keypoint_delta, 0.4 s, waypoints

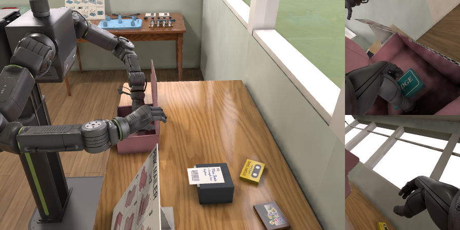R -55 508 776, 59 63 50, 57 -76 29, 26, tips 12 20 105, 18 58 106, 3 59 105, -10 59 102, -23 61 92. L -166 765 1143, 0 100 0, -14 0 99, 73, tips 12 3 105, 18 -82 105, 3 -82 105, -10 -82 102, -24 -93 82. Base. Camera 1567, 0 53 85, 100 1 0

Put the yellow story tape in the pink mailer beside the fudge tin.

R500500500497503499502496501t500500500m500500500l500500500 L494422499500500503501500495t500500500i500500500m500500500r500500500l500507504 B500500500
